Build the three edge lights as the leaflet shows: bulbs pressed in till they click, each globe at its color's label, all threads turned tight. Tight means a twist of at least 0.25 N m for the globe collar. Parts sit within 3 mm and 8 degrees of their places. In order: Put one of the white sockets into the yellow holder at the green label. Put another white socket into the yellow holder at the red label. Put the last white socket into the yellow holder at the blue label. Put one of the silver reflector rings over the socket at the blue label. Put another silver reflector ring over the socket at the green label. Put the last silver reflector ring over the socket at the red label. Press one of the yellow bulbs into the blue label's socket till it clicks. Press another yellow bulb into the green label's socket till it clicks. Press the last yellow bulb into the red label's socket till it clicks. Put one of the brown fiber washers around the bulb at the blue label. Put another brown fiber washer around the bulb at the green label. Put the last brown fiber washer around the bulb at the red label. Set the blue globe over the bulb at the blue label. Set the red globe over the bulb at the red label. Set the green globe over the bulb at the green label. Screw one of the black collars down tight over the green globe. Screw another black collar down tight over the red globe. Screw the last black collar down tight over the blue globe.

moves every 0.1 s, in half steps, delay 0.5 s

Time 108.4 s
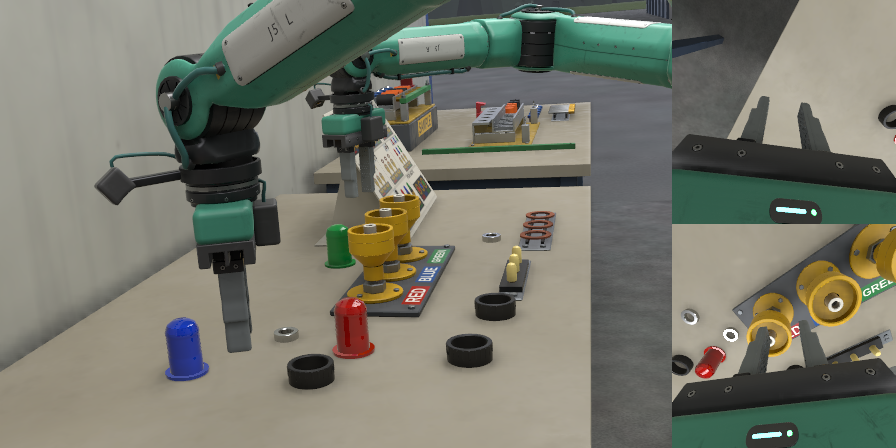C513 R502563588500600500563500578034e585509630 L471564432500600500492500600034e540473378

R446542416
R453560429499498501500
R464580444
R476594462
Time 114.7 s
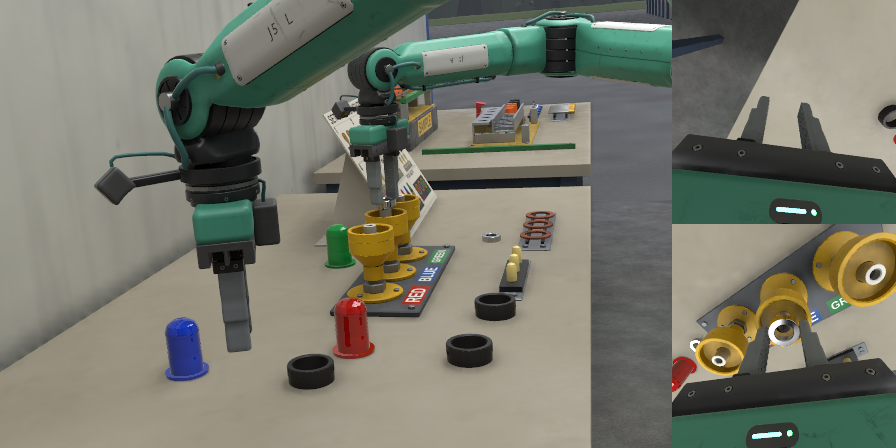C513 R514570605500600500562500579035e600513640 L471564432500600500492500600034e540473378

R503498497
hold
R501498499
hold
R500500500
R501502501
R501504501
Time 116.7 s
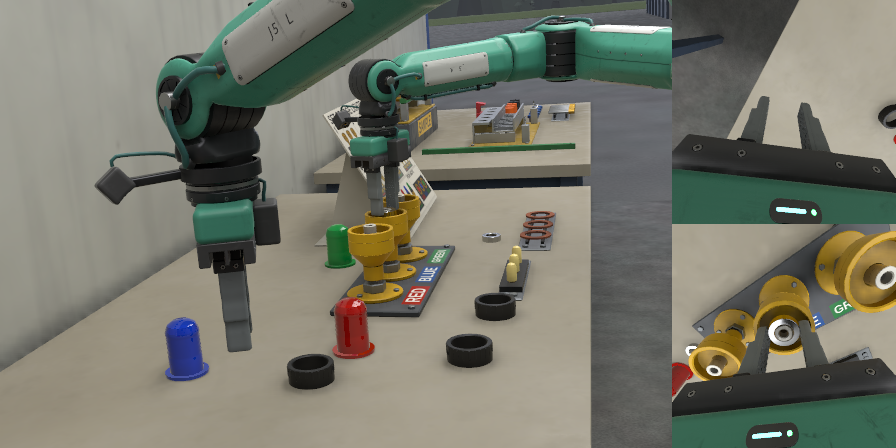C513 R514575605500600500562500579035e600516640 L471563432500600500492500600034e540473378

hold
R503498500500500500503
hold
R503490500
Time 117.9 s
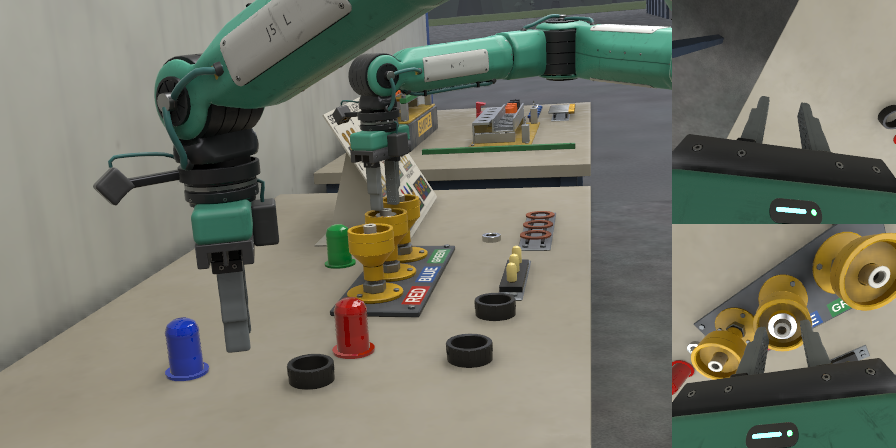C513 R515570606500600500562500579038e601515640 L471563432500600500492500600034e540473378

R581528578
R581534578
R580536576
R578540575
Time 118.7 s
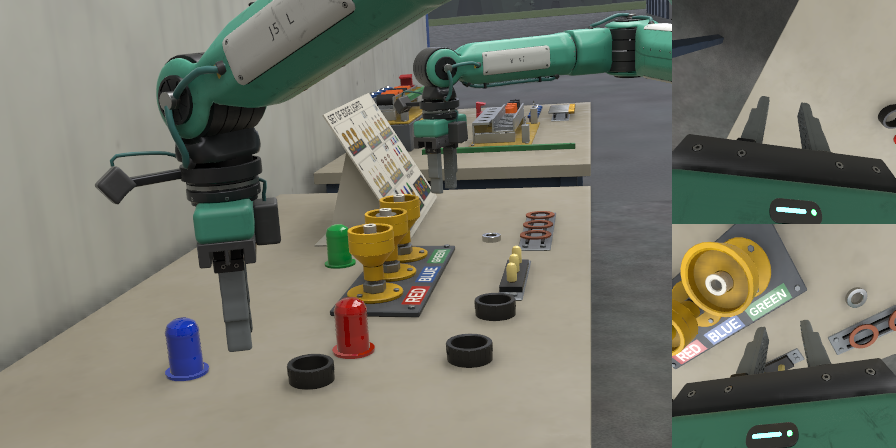C513 R547575637500600500562500579038e639518651 L471563432500600500492500600034e540473378

R536562532
R517546515
R507524504
hold
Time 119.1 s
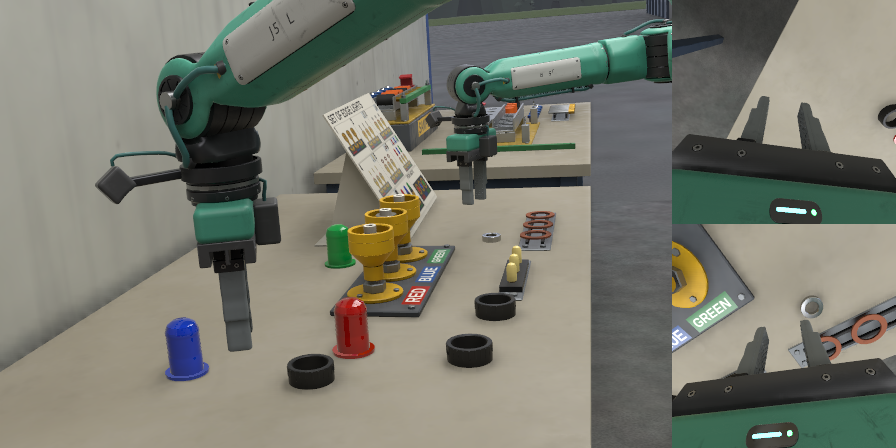C513 R562586651500600500562500579038e654522651 L471563432500600500492500600034e540473378

hold
hold
hold
R502514496500500500511
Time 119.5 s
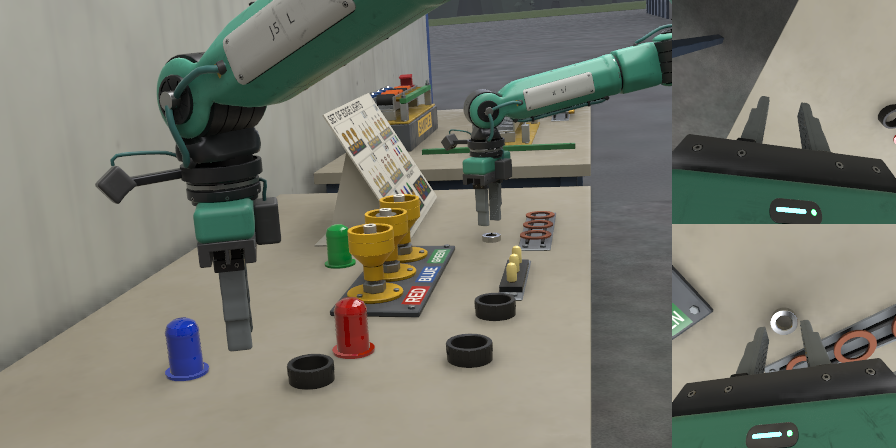C513 R567596656500600500562500579038e658523650 L471563432500600500492500600034e540473378

R503528494
R504532496
R501520499
R501510499
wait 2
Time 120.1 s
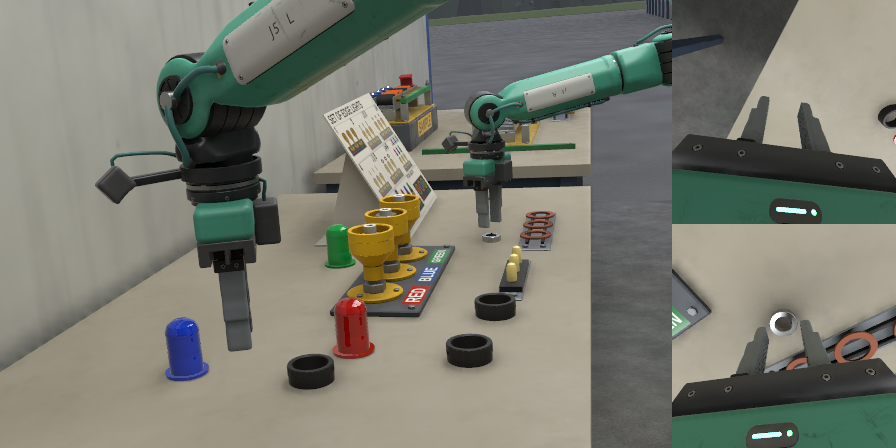C513 R567597656500600500562500579046e658523650 L471563432500600500492500600034e540473378

hold
hold
R501498499500500500483
hold
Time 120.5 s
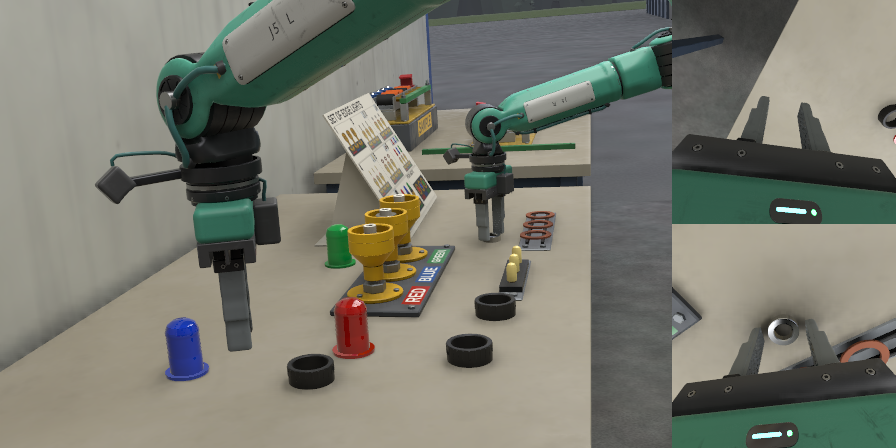C513 R567602656500600500562500579049e657524650 L471563432500600500492500600034e540473378

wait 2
R500494497
R499476496
R495454494
R479432487e484486504
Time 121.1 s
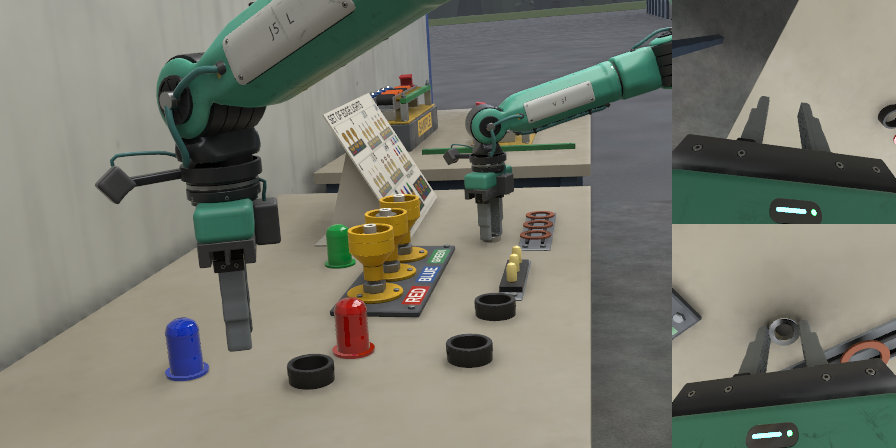C513 R567603656500600500562500579034e657524650 L471563432500600500492500600034e540473378

R461420476e469484505
R442420467e446482504 Le497500506
R433428461
R426432457
R425436455
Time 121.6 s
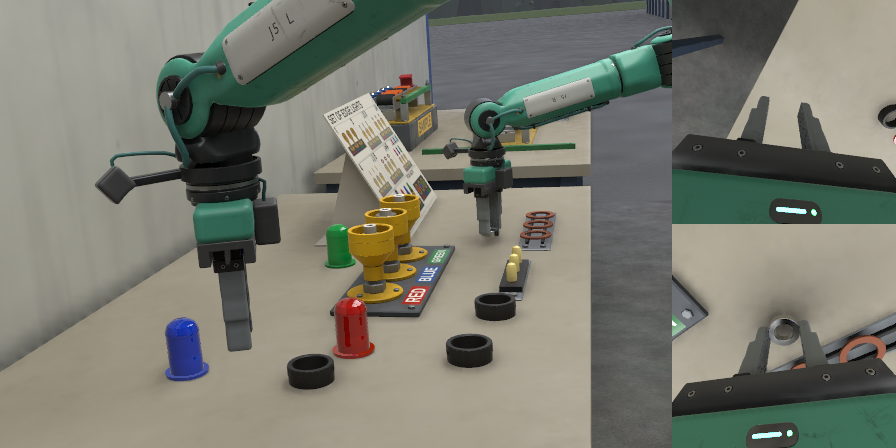C513 R566598655500600500562500579035e657524650 L471563432500600500492500600034e540473378

R422440455
R421442454
R421450454
R421456454
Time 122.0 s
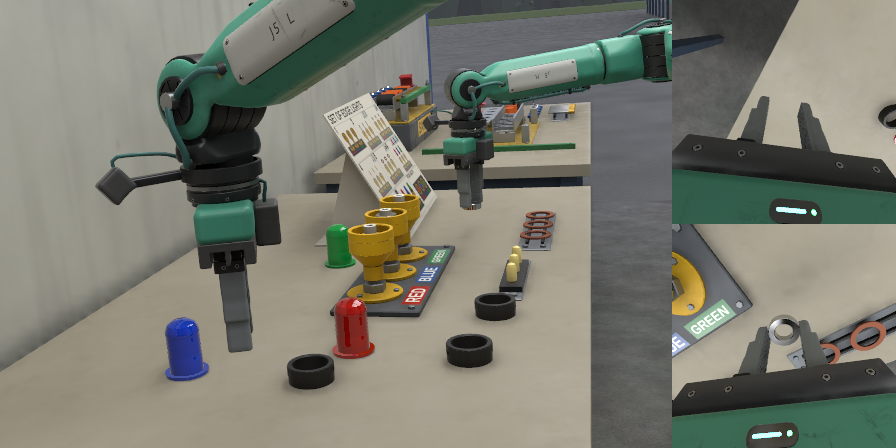C513 R555583649500600500562500579035e648520651 L471564432500600500492500600034e540473378

R433478461
R450500470e443490483
R469520482
R485530490
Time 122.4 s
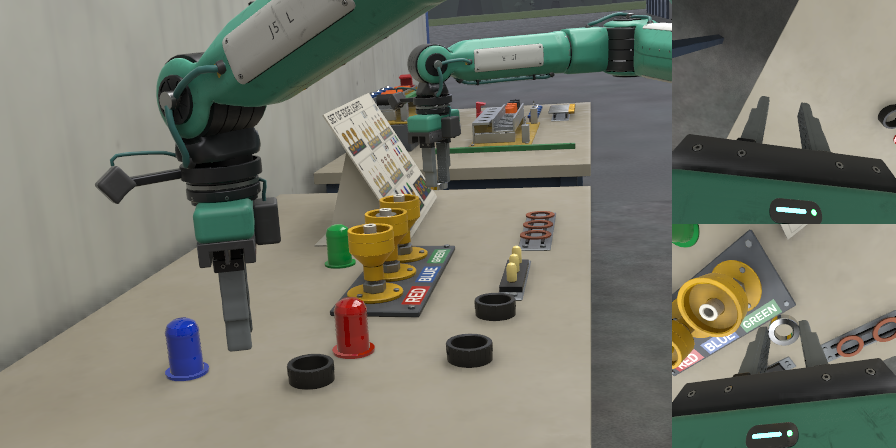C513 R537569639500600500562500578035e626515649 L471563432500600500492500600034e540473378

R497524497
hold
hold
hold
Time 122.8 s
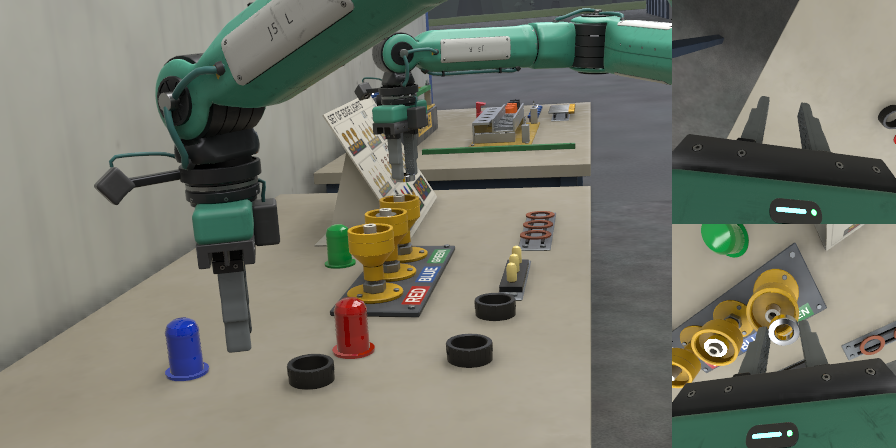C513 R524565632501600500562500578035e616514646 L471564432500600500492500600034e540473378

R501498499
R501500499
R501504499
R501508499
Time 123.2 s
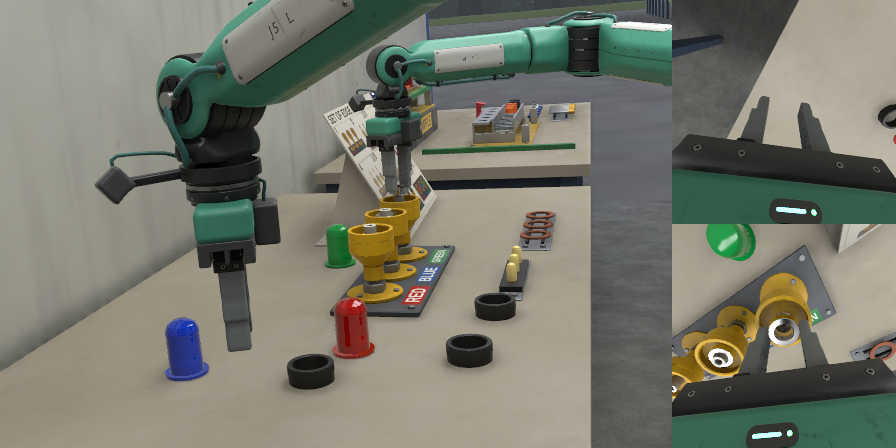C513 R522570631500600500562500578035e614515646 L471563432500600500492500600034e540473378

R501510499
R501508499
R501508499
R501510499
R503510500
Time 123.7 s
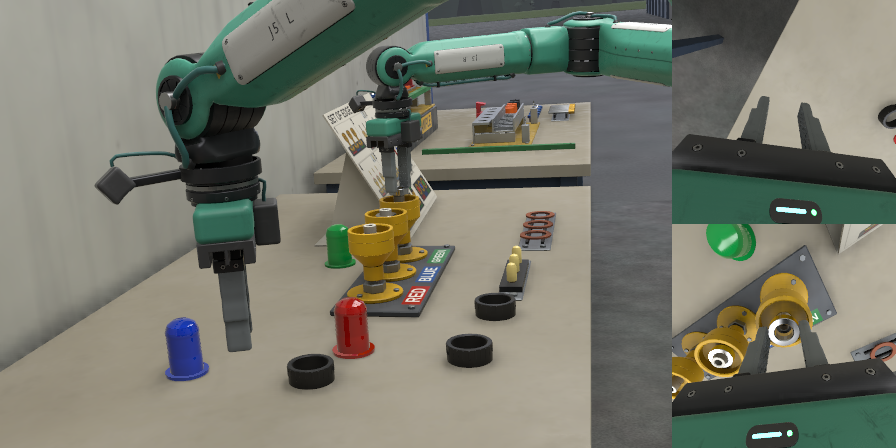C513 R522571631500600500562500578035e614515646 L471563432500600500492500600034e540473378

R503508500
R501508499
R501508499
R501506499
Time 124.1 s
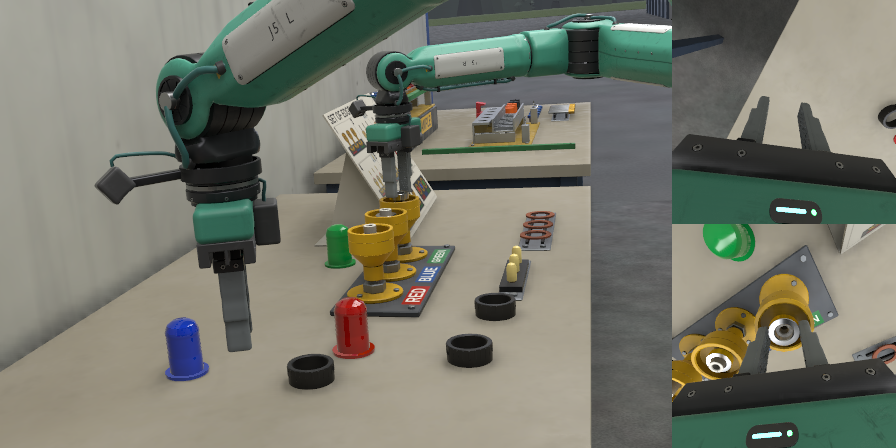C513 R522573631500600500562500578035e614516646 L471563432500600500492500600034e540473378

hold
hold
hold
R504498499500500500503
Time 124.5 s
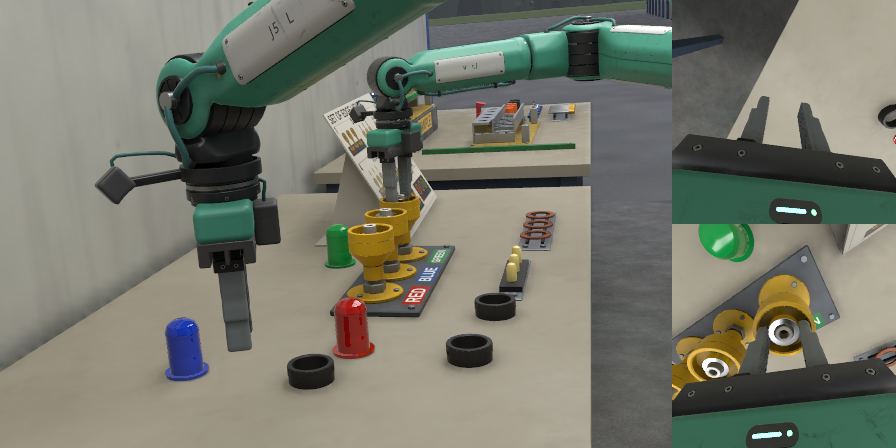C513 R522575631500600500562500579035e614516646 L471563432500600500492500600034e540473378

hold
R501486499
R501464499500498500500
R499438487
R494420470500494503500
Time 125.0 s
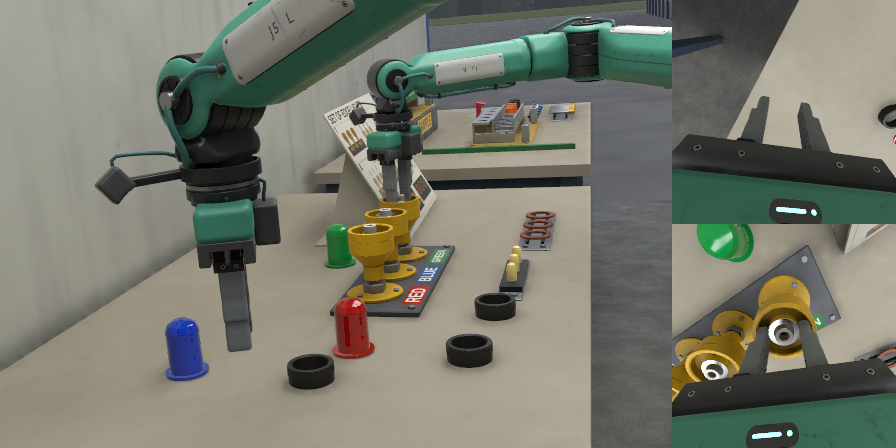C513 R522576631500600500562500579036e614517646 L471563432500600500492500600034e540473378

R486428447500490500500
R477442426500490500500
R472458409500490500500e446472474
R471472399500490500500
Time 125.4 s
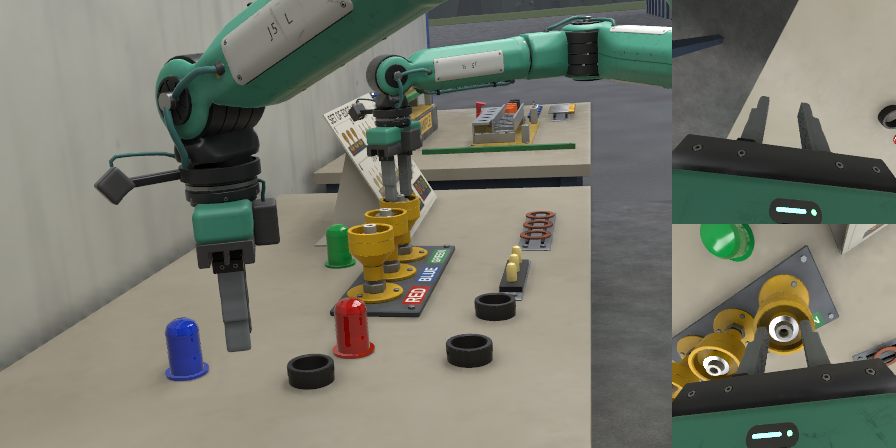C513 R522572631500600500561500579038e614516646 L471563432500600500492500600034e540473378

R471482393500490500500
R471490393500490500500
R468492393500488500500
R468496393500488500500
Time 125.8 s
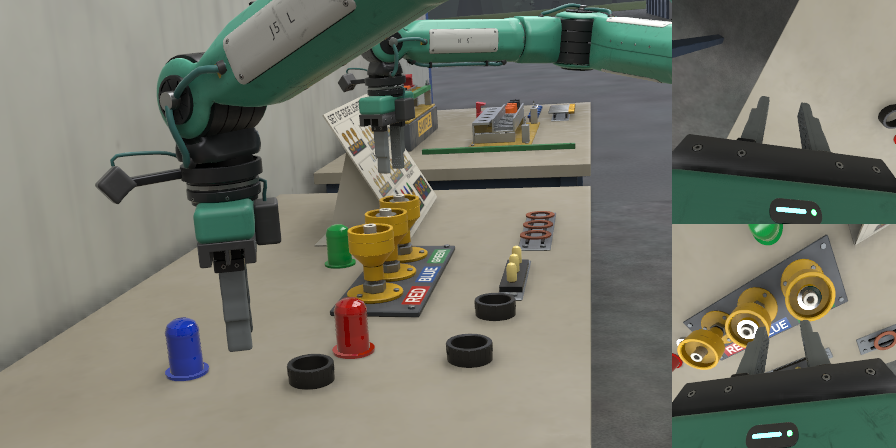C513 R518559619500600500557500582038e609511643 L471563432500600500492500600034e540473378

R469502394499490501500
R471506393499490501500e435492448
R471512396500490500500
R471520399500490500500
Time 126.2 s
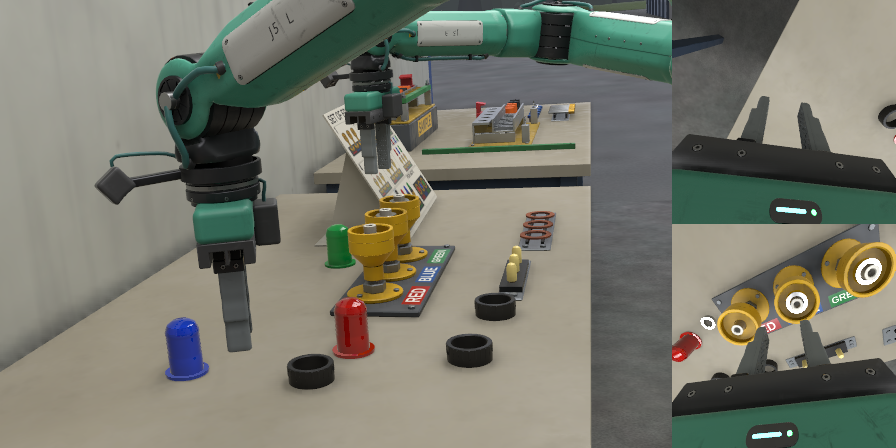C513 R511555597500600500550500587038e597508637 L471563432500600500492500600034e540473378

R473542407497490500500
R477562420499490501500
R485582440500490500500
R489596456500488500500
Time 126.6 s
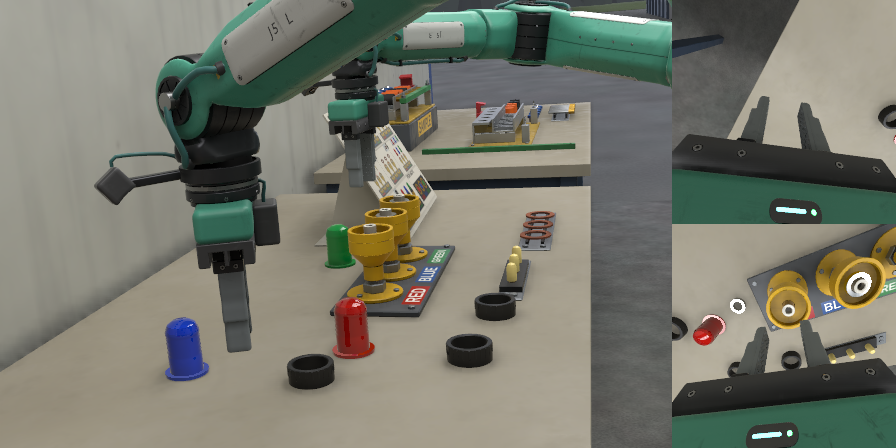C513 R503556572500600501542499591038e579506624 L471563432500600500492500600034e540473378

R492602471499490501500
R498598483499490501500
R500588492499492501500
R502572496499492501500
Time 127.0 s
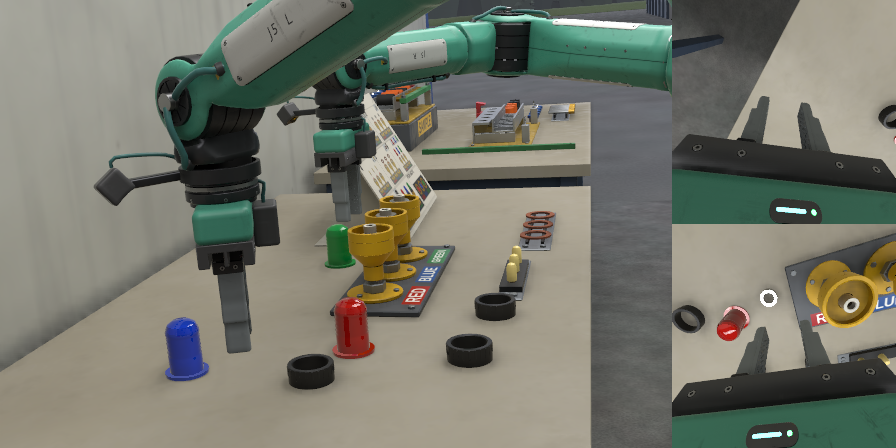C513 R497569555500600501535499593038e568512614 L471564432500600500492500600034e540473378

R501548499
R503520500
hold
hold
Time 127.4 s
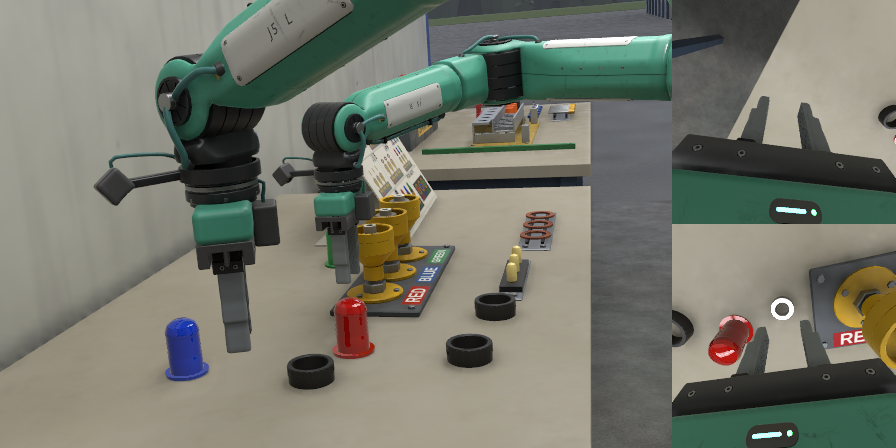C513 R496590550500600500529500596038e565522611 L471564432500600500492500600034e540473378

hold
hold
hold
R501498504
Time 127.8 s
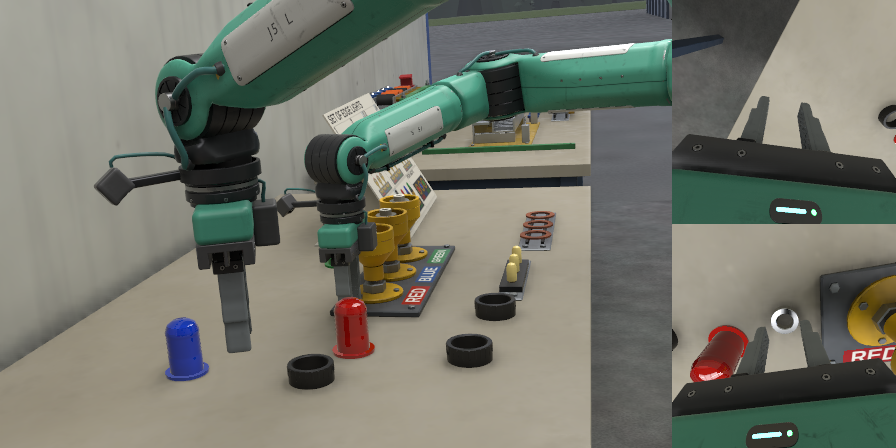C513 R496596550500600500527500596038e565526610 L471564432500600500492500600034e540473378

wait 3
R503514500500500500512e497504494
R501530501e495510491 Le494504503
R500532500
R501524501
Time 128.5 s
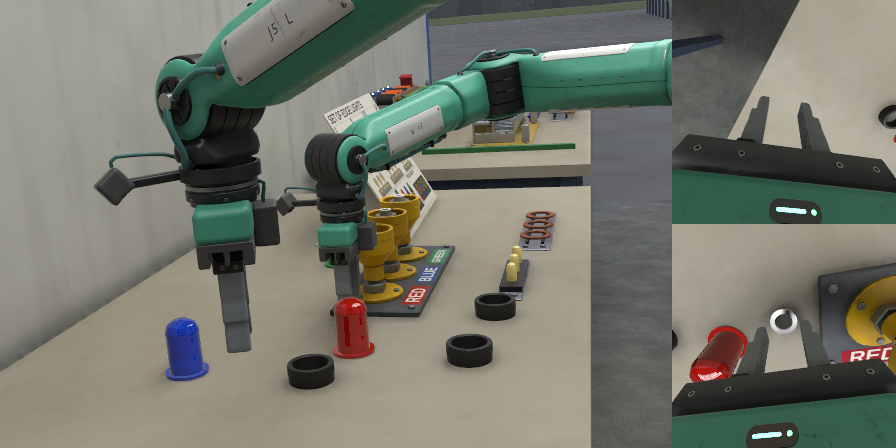C513 R495596550500600500527500596038e565526610 L471564432500600500492500600034e540473378

R501506501
R504504502
hold
hold
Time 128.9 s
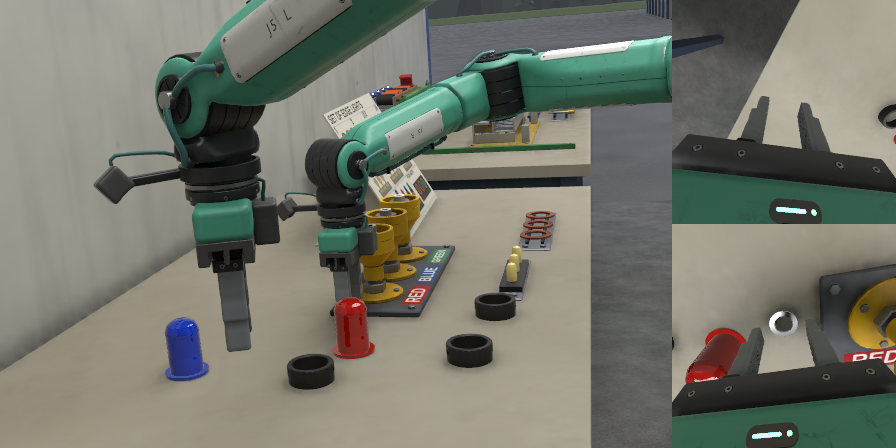C513 R495600550500600500527500596050e564528610 L471564432500600500492500600034e540473378

R503498500501500501483
hold
R503496500500500500500
R501498501
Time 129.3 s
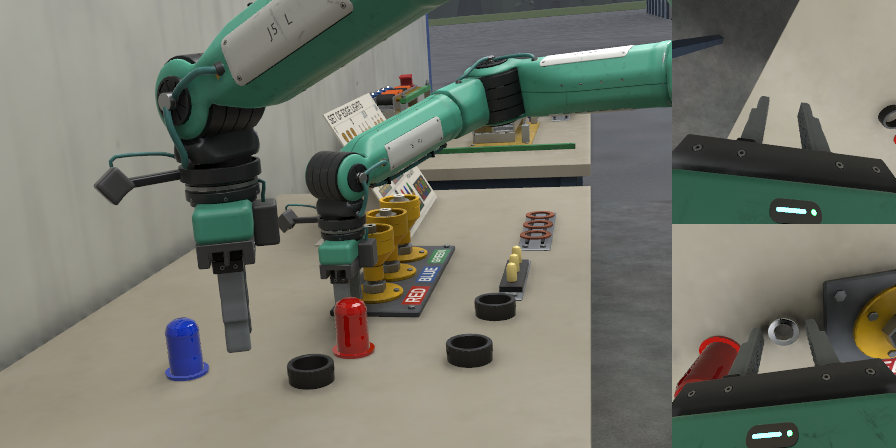C513 R495602550500600500527500596050e564528610 L471563432500600500492500600034e540473378

R501494501
R501476501
R503450503
R504424504
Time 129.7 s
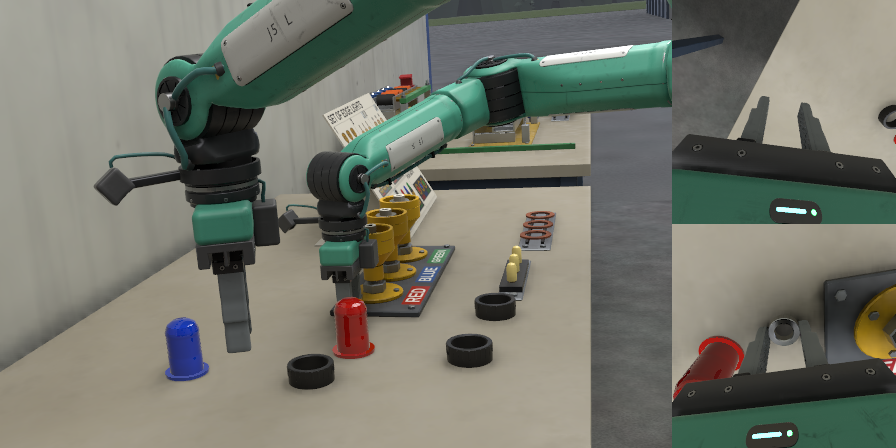C513 R495602550500600500527500596035e564528609 L471564432500600500492500600034e540473378

R505408506
R505398509
R507396516
R511404526
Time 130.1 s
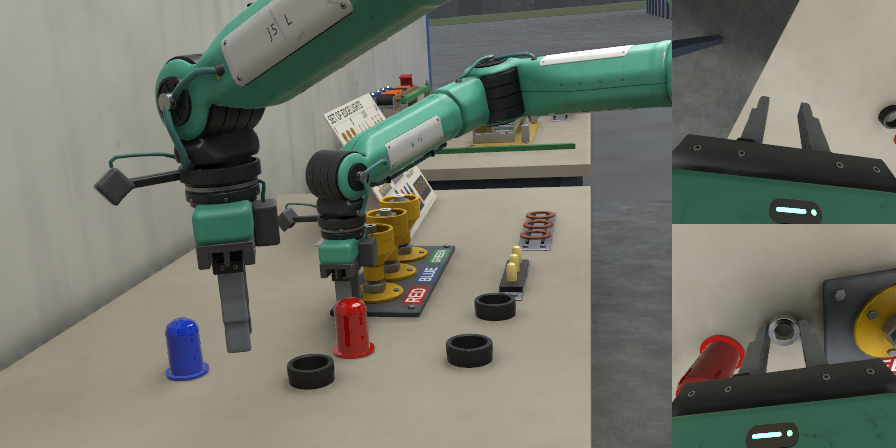C513 R495601550500600500527500596035e564527610 L471564432500600500492500600034e540473378

R516418537
R522440556
R530456573
R533470585e548488548
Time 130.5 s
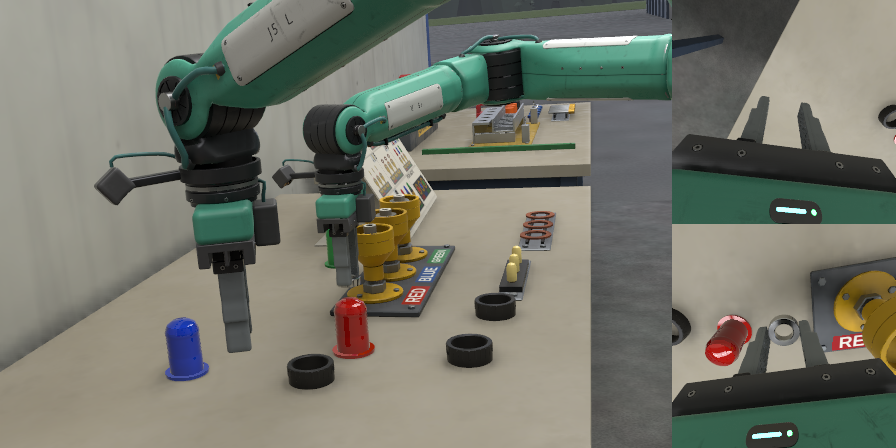C513 R496583551500600500527500596035e566519612 L471564432500600500492500600034e540473378

R534480583e548492545
R529500569e540502537
R521520549e530510526
R512536530e512520513
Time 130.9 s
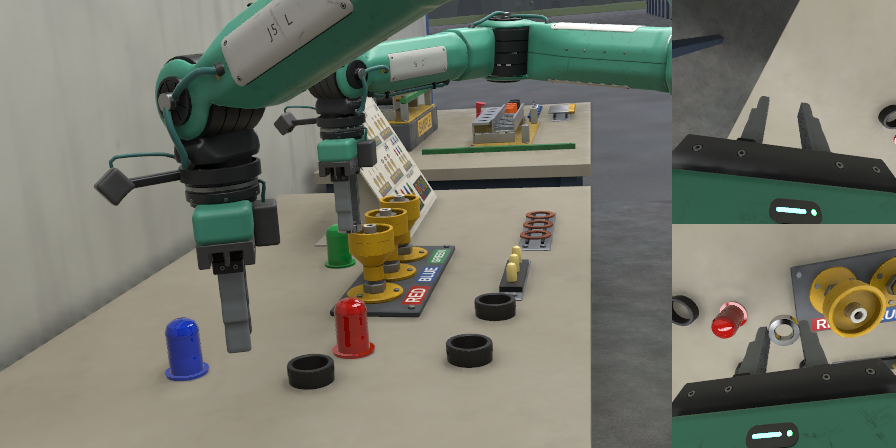C513 R499565560500600500527500596035e574510620 L471564432500600500492500600034e540473378

R505538514e503524506
R504526504e497514500
hold
hold
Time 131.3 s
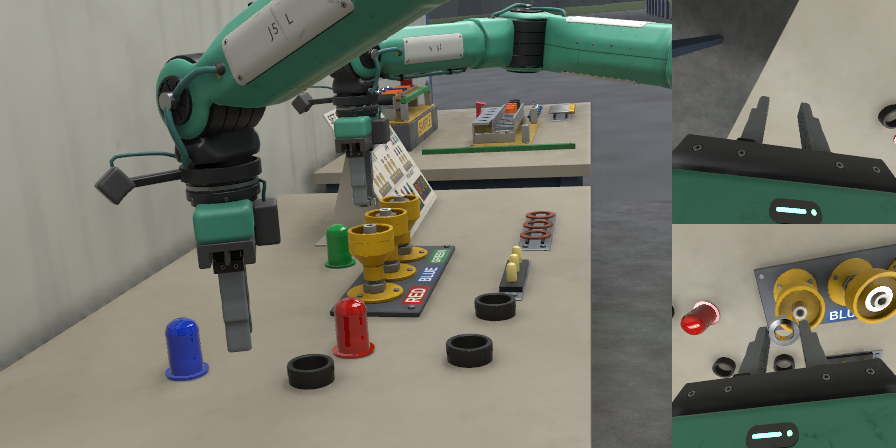C513 R505562575500600500527500596035e582509627 L471563432500600500492500600034e540473378

hold
hold
R500502500
R500504500
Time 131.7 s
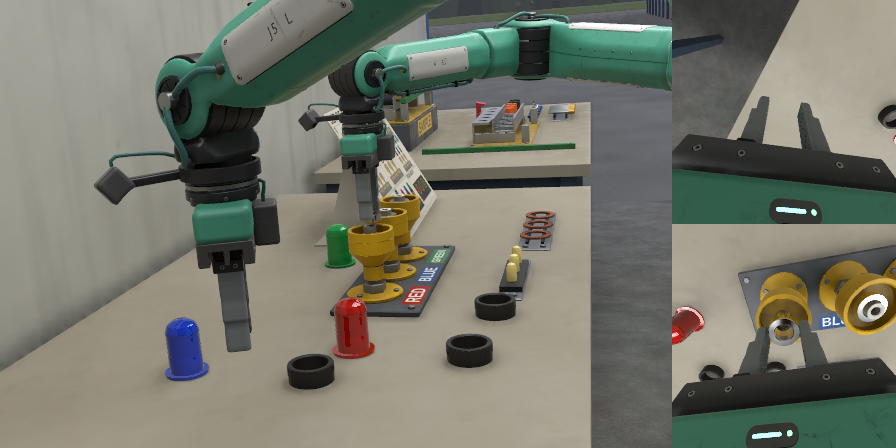C513 R506570579500600500527500596035e584513630 L471564432500600500492500600034e540473378

R501506499
R503508500
R503510500
R503510500
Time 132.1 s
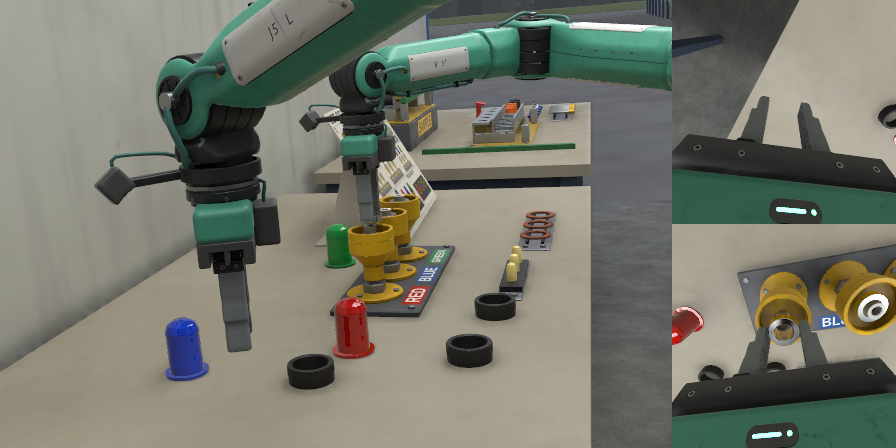C513 R506570579500600500527500596035e584512630 L471563432500600500492500600034e540473378

R503510500
R503510500
R503510500
R503510500
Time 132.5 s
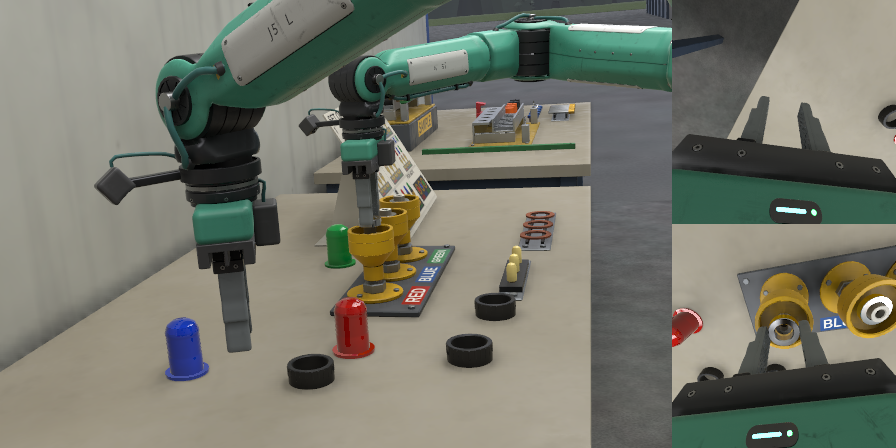C513 R506571579500600500527500596035e584513629 L471564432500600500492500600034e540473378

R501508501
R501508501
hold
hold
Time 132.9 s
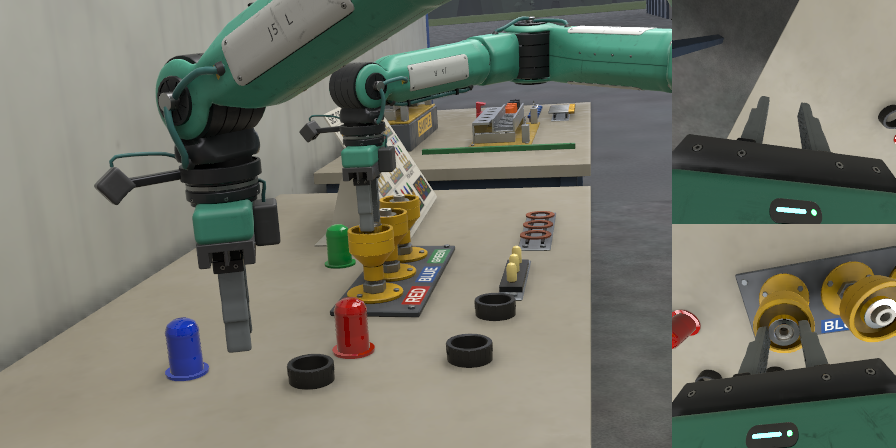C513 R506574579500600500527500596035e584514630 L471564432500600500492500600034e540473378

hold
R503498500500500500503
hold
R503486500
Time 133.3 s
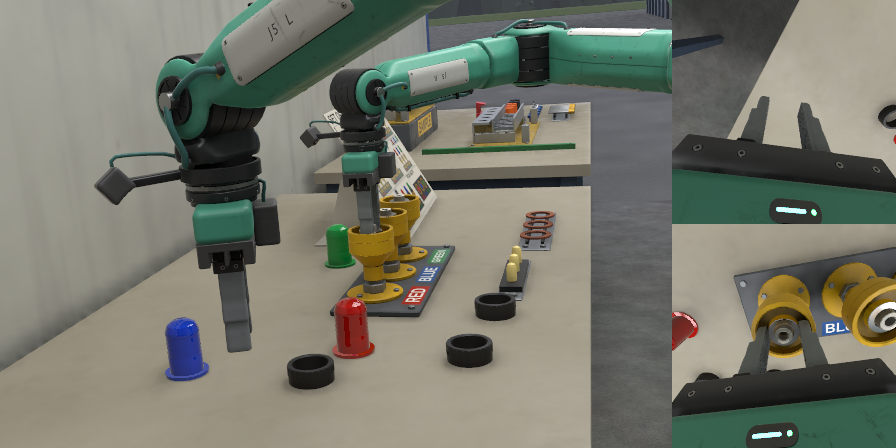C513 R506576579500600500527500596035e584516630 L471564432500600500492500600034e540473378

R504466502
R514446503
R532438505
R558458512
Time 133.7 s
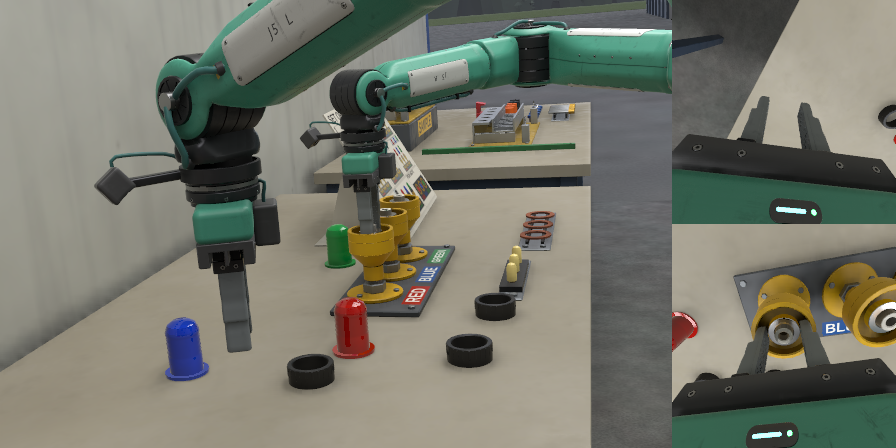C513 R506576579500600500527500596037e584516630 L471564432500600500492500600034e540473378

R580478518
R600498524e572500545
R608510525e582504546
R612520523e584512542
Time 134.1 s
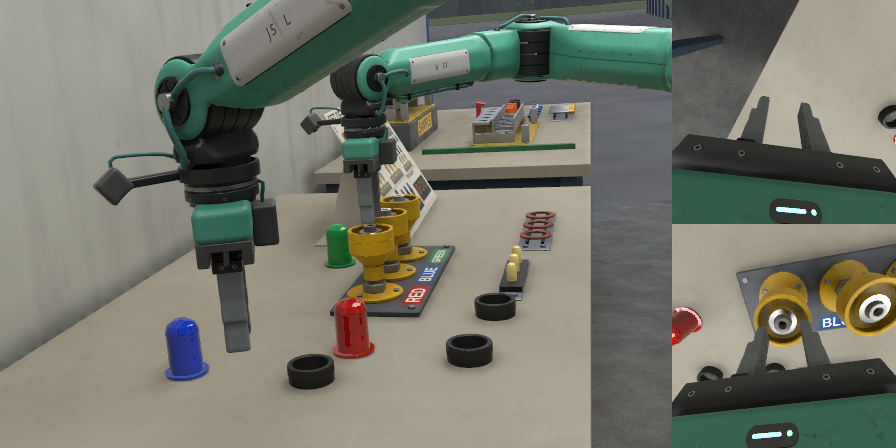C513 R509568579500600500527500596038e586512631 L471563432500600500492500600034e540473378

R611526522e591514541
R607530523
R605536522
R598544520
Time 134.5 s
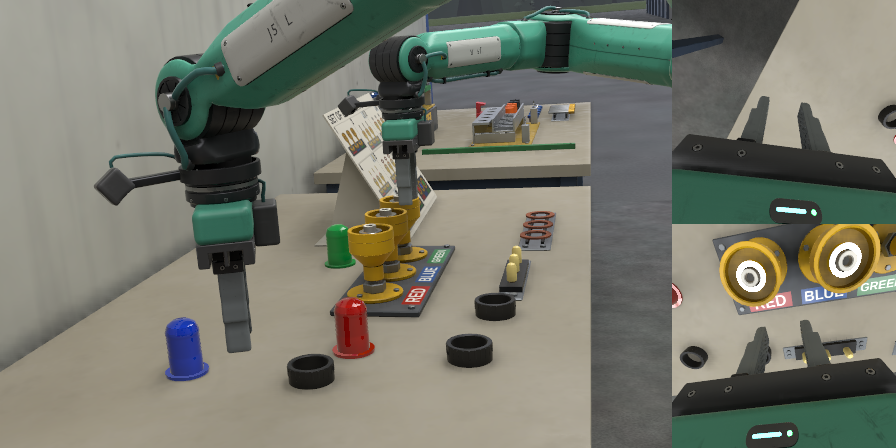C513 R527566583500600500527500596038e601511640 L471563432500600500492500600034e540473378

R589556518
R567562513
R539558507
R517540503
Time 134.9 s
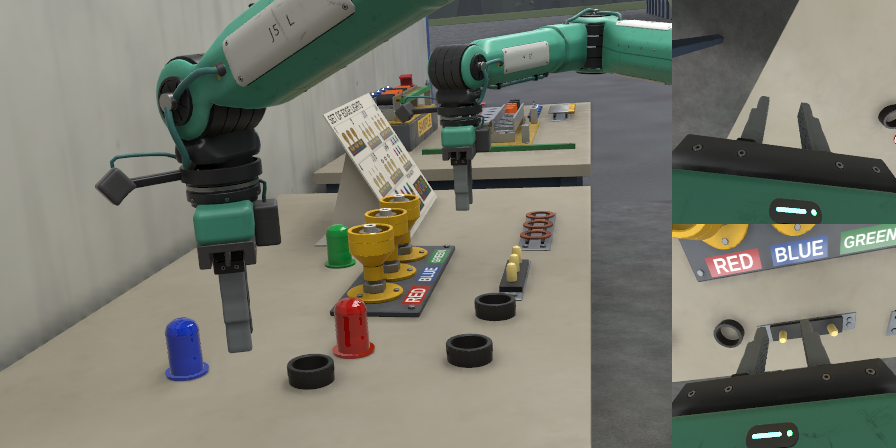C513 R550573587500600500527500596038e621515648 L471563432500600500492500600034e540473378

R506518500
hold
R501498499
hold
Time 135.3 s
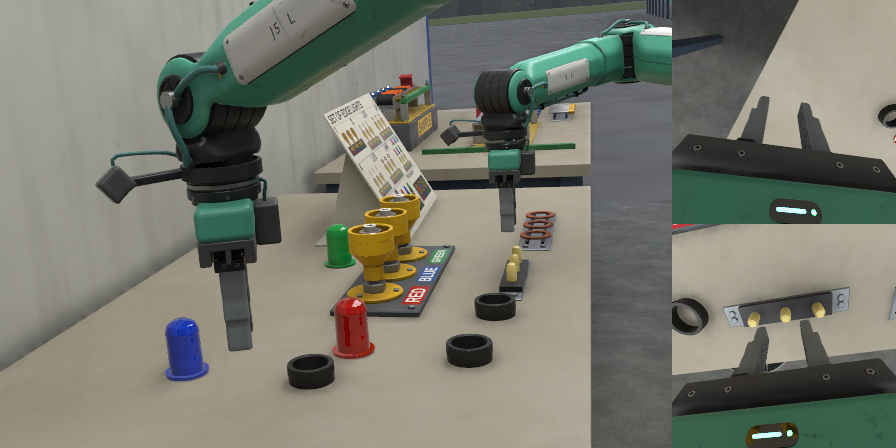C513 R564585590500600500527500596038e634521650 L471563432500600500492500600034e540473378

hold
hold
R500500497
hold
hold
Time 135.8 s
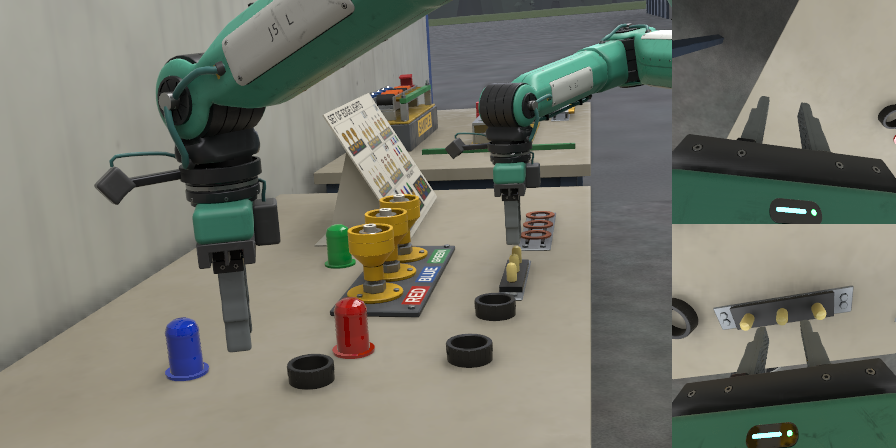C513 R565587590500600500527500596038e635521650 L471563432500600500492500600034e540473378

hold
R501514499501500501496
R500532497
R500542497e489508500
R501542499e487504498
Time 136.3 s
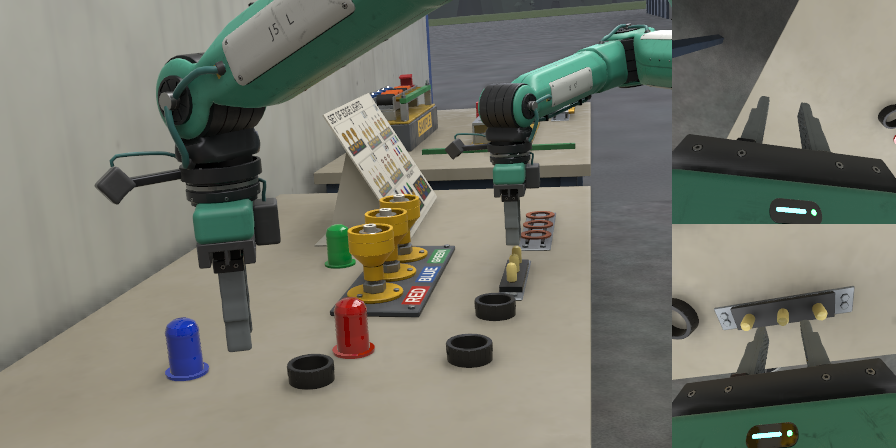C513 R564588590500600500527500596038e634522650 L471563432500600500492500600034e540473378

R503536500e494508500
R503524500e493508498
R501510499e494502500
R501502499e497504500
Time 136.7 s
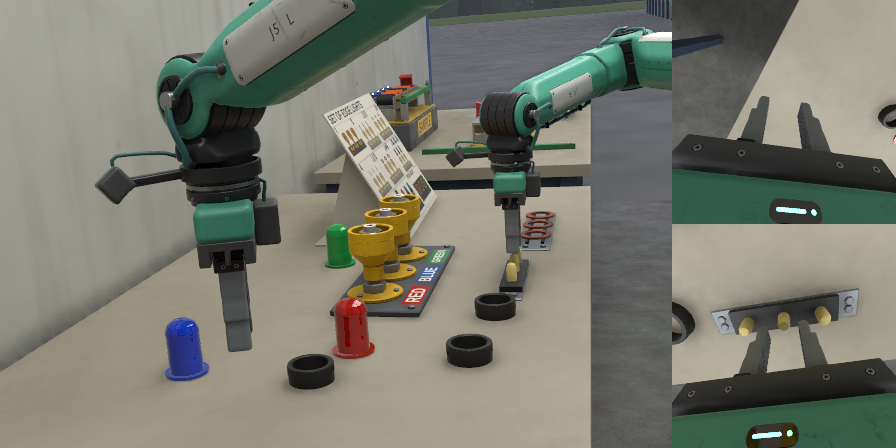C513 R564592590500600500527500596034e633523650 L471563432500600500492500600034e540473378

Re497500500
hold
hold
R501500499500500500475
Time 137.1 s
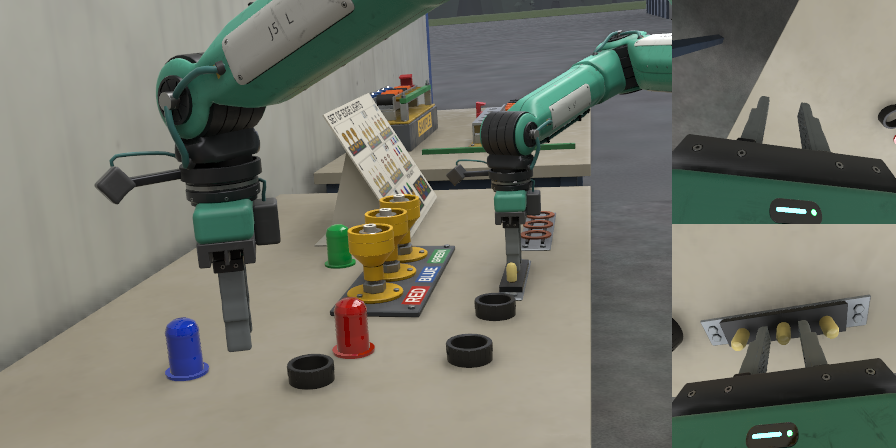C513 R564599590500600500527500596034e632524650 L471563432500600500492500600034e540473378

hold
hold
hold
R503494500
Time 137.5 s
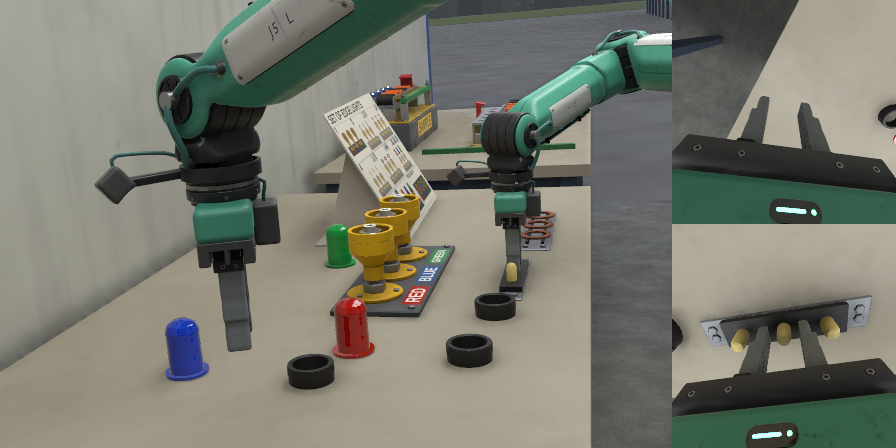C513 R564599590500600500527500596034e632524650 L471563432500600500492500600034e540473378

R501476501
R497452500
R483430505
R466416510
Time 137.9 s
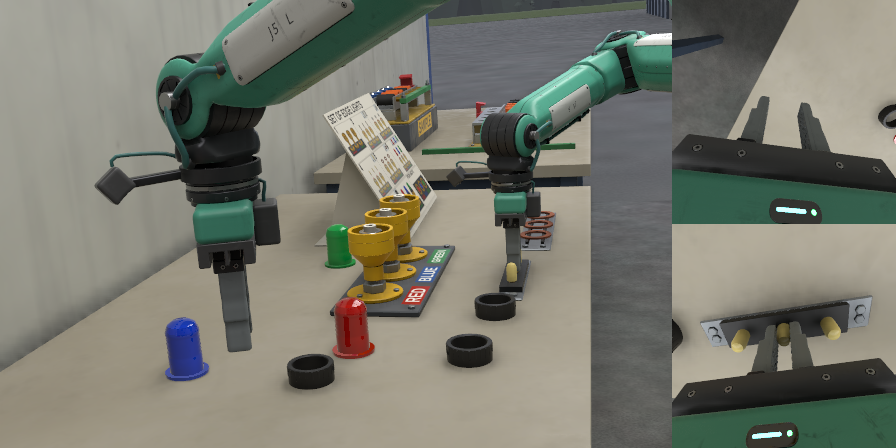C513 R564599590500600500527500596015e632524650 L471563432500600500492500600034e540473378

R443418515
R426426520
R416434524
R411440526e438476484
